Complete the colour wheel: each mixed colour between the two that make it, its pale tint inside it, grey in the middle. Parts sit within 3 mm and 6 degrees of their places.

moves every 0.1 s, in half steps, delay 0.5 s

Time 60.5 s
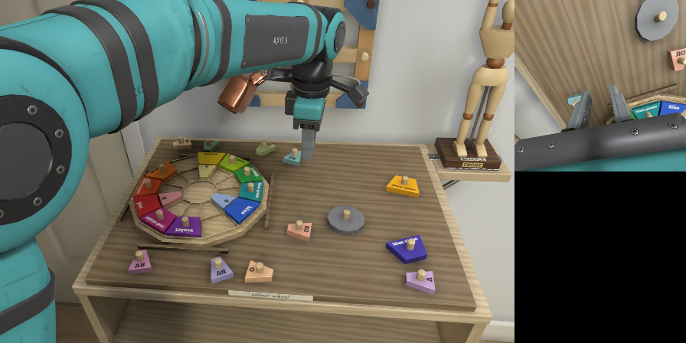C537 R527614415499600500474500403030

R585520480501520498500
R559518485499514497500
R531510491
hold
R501498498500500500500
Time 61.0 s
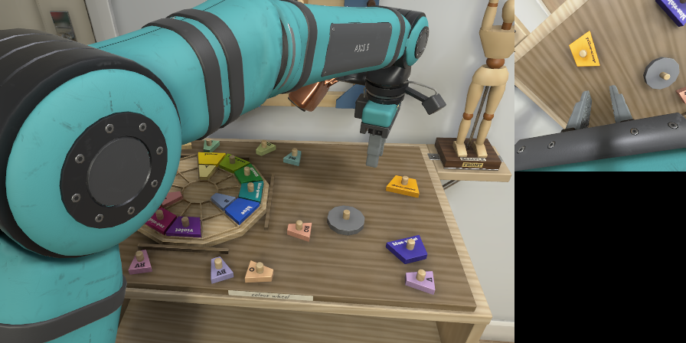C537 R557615409499600500454500411030

R498496499
hold
hold
R497508498
R497520498
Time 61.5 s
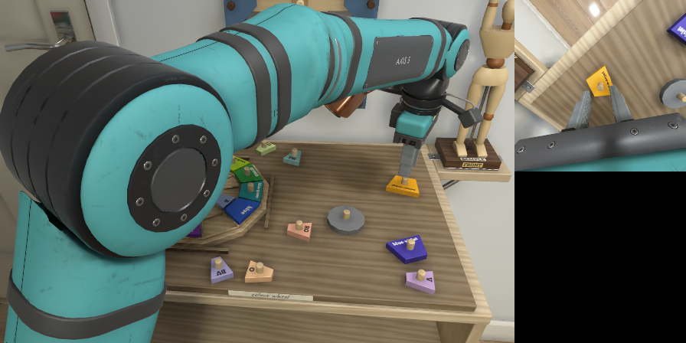C537 R570619406500600500445500416030

R497530498
R498532499
R498524499
R498518499
hold
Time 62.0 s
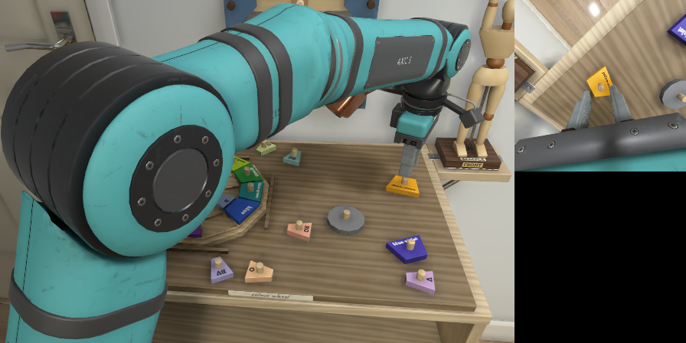C537 R570619406500600500445500416030

R498504499500500500470
hold
hold
hold
R497494498
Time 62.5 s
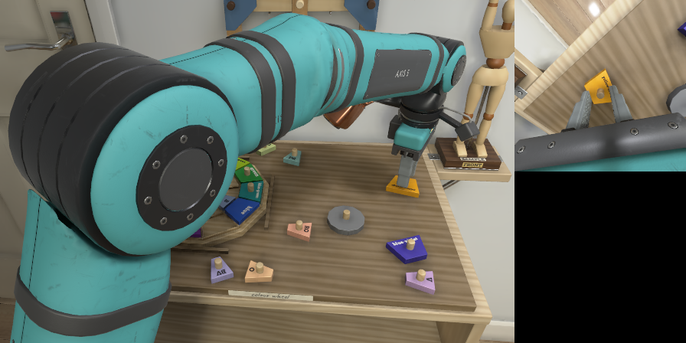C537 R570625406500600500445500416030

R497474498
R494452499500502500500
R484434499501508498500
R468430499500518500500
R439440500501534498500
R411454499500552500500
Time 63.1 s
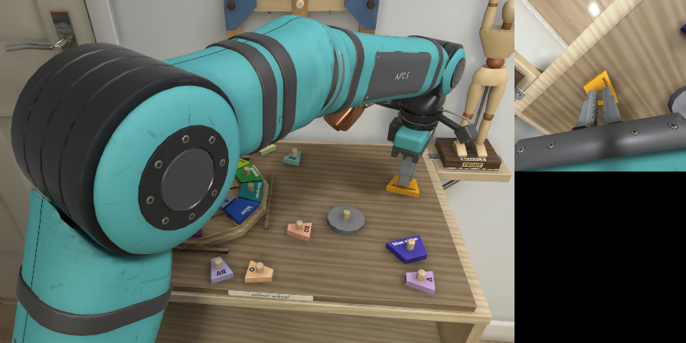C537 R570626406500600500445500416010

R377474501500572500500
R351484504500586500500
R336494506502594501500
R332496509502598501500
R332496513502600501500
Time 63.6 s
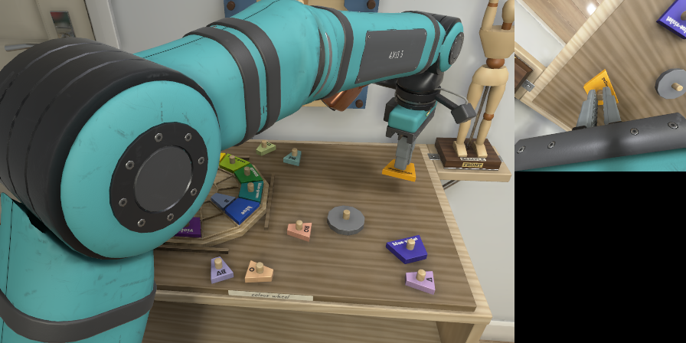C537 R566615407500600500438500422010

R333496519502600501500
R333498526502600501500
R333498530502600501500
R334498536500600500500
R334498540500600500500
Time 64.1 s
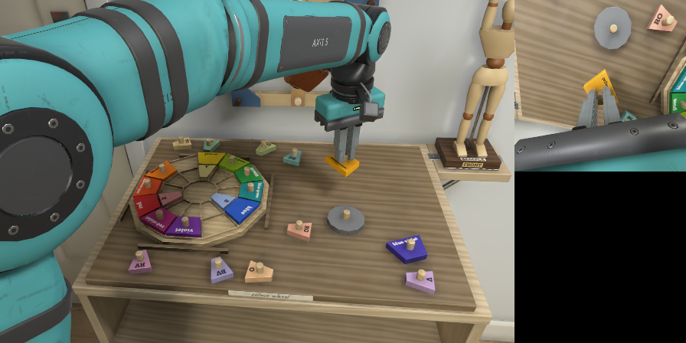C537 R536612408500600500404500471010

R335498546500600500500
R337500550502600501500
R352504549502592501500
R371508545502580501500
R402510533501562503500
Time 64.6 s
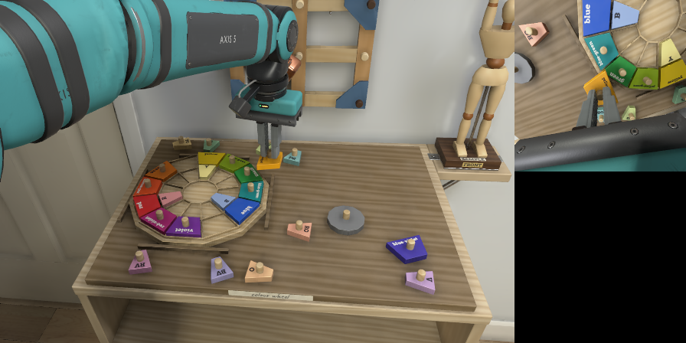C537 R502612413500600500409500542010

R431508523501544503500
R462506512
R482502506500510500500
hold
hold
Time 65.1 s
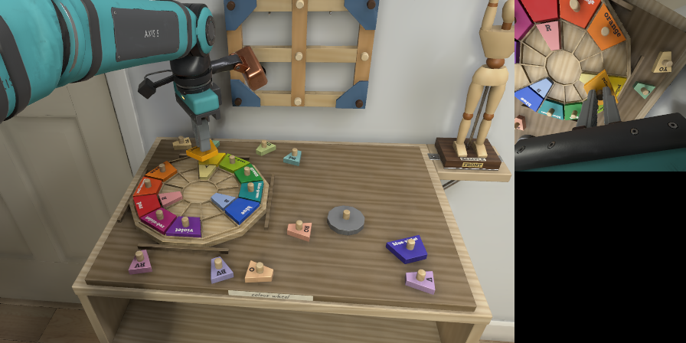C537 R469613424501600500457500590010

hold
R500512496
R500524496500502500500
R500534496
R499532497
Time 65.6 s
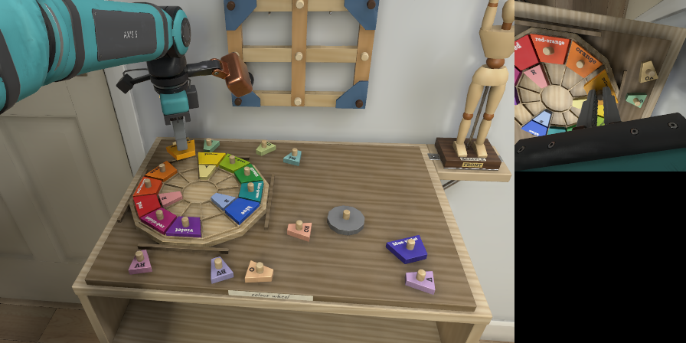C537 R460615427500600500476500597010

R499526497
R499520497
hold
R500506500500500500511
hold
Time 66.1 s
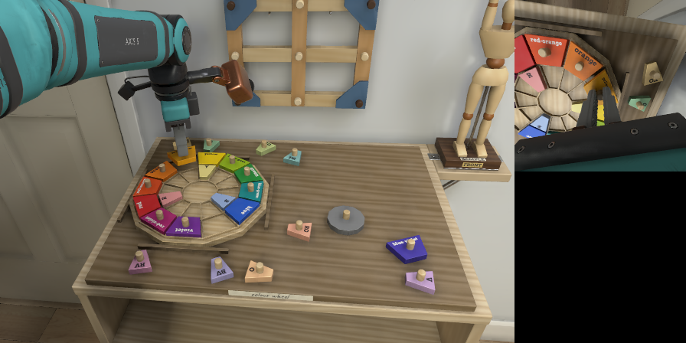C537 R460619427500600500476500597010

hold
hold
R499494497
R499482497
R502470497500500500508
